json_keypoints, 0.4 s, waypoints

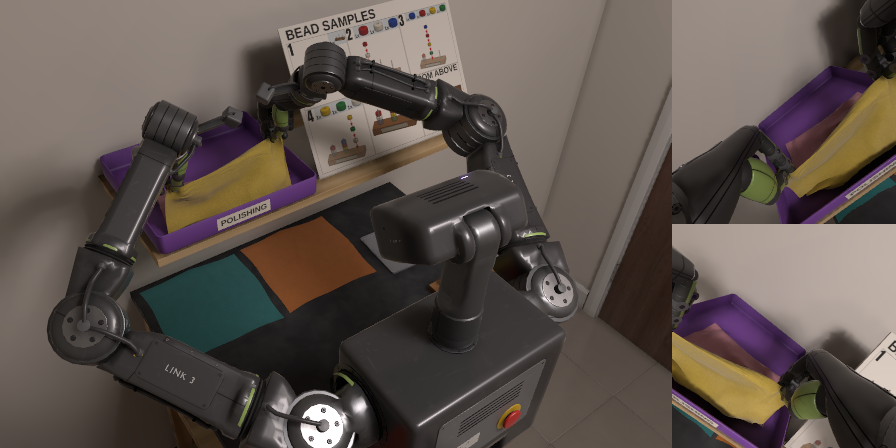R 538 -18 458, 6 5 -100, 99 8 6, 0, tips 14 55 118, 20 60 126, 3 61 124, -12 55 121, -27 57 109. L 532 185 441, 7 -4 -100, -99 7 -7, 0, tips 11 -45 120, 22 -47 125, 5 -59 123, -13 -47 121, -27 -49 109. Base. Camera -353 470 1119, 62 -44 -65, -57 -82 2
{"right": {"points": [530.9, -23.7, 577.8, 528.1, -18.4, 457.6, 548.0, -16.8, 458.8], "thumb": [13.6, 55.2, 117.9], "index": [20.4, 59.8, 126.2], "middle": [3.5, 61.5, 124.5], "ring": [-12.4, 54.6, 121.4], "little": [-27.1, 56.7, 109.2]}, "left": {"points": [523.8, 190.0, 560.8, 522.0, 185.4, 440.5, 541.9, 184.0, 441.9], "thumb": [11.1, -44.5, 119.6], "index": [21.6, -46.9, 124.5], "middle": [4.7, -58.9, 123.3], "ring": [-12.6, -46.9, 121.4], "little": [-27.1, -48.9, 108.8]}, "base": [0.0, 0.0, 0.000]}

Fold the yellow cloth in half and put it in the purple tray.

{"right": {"points": [556.9, -24.3, 562.9, 552.6, -19.1, 442.6, 572.5, -17.5, 443.7], "thumb": [19.4, 76.1, 104.2], "index": [19.9, 34.7, 114.9], "middle": [4.3, 52.3, 120.2], "ring": [-12.4, 54.5, 121.4], "little": [-27.0, 56.7, 109.3]}, "left": {"points": [547.2, 188.7, 547.7, 543.2, 184.8, 427.4, 563.2, 183.2, 428.5], "thumb": [19.5, -69.9, 104.9], "index": [17.7, -25.3, 112.5], "middle": [4.1, -53.4, 121.4], "little": [-27.0, -48.9, 108.8]}, "base": [0.0, -0.1, 0.000]}
